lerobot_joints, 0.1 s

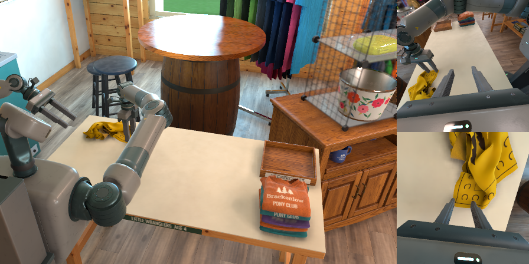R joints 102 8 -109 60 -71 81 -36, 740 -32 20, 0 0 -100, 100 -9 0, 50. L joints 99 61 -81 115 -46 59 -40, 515 140 216, 0 -82 -58, -100 0 0, 55. Torso joints 527. Base. Camera -654 -675 1045, 82 17 -55, 22 -97 2
{"right_j1.pos": 102.0, "right_j2.pos": 7.6, "right_j3.pos": -108.8, "right_j4.pos": 59.7, "right_j5.pos": -70.8, "right_j6.pos": 81.3, "right_j7.pos": -35.9, "right_grip.pos": 39, "left_j1.pos": 99.2, "left_j2.pos": 61.4, "left_j3.pos": -81.1, "left_j4.pos": 115.2, "left_j5.pos": -45.8, "left_j6.pos": 58.6, "left_j7.pos": -40.3, "left_grip.pos": 43, "t1.pos": 526.9, "forward.pos": 0.0, "left.pos": 0.0, "turn_left.pos": 0.0}

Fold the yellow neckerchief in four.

{"right_j1.pos": 101.5, "right_j2.pos": 7.4, "right_j3.pos": -109.0, "right_j4.pos": 59.3, "right_j5.pos": -71.1, "right_j6.pos": 80.9, "right_j7.pos": -36.1, "right_grip.pos": 39, "left_j1.pos": 99.2, "left_j2.pos": 61.4, "left_j3.pos": -81.1, "left_j4.pos": 115.2, "left_j5.pos": -45.8, "left_j6.pos": 58.6, "left_j7.pos": -40.3, "left_grip.pos": 43, "t1.pos": 526.9, "forward.pos": 0.0, "left.pos": 0.0, "turn_left.pos": 0.0}
